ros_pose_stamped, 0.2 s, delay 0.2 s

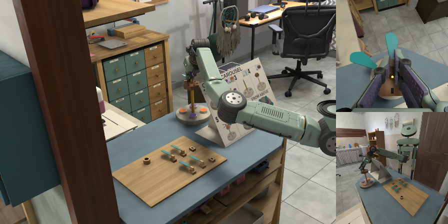R 849 -403 216, 37 -51 -78, -79 -61 2, 7. Base. Camera 397 1174 883, 31 -83 -46, -95 -31 -7
pose: {position: {x: 0.8491, y: -0.4027, z: 0.2158}, orientation: {x: 0.848, y: -0.412, z: 0.294, w: 0.156}}
gripper: {position: 0.0068}
base: {forward: 0.0000, left: 0.0000, turn_left: 0.000}

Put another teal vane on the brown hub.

pose: {position: {x: 0.8541, y: -0.3976, z: 0.2159}, orientation: {x: 0.901, y: -0.278, z: 0.314, w: 0.110}}
gripper: {position: 0.0000}
base: {forward: 0.0002, left: 0.0000, turn_left: 0.000}
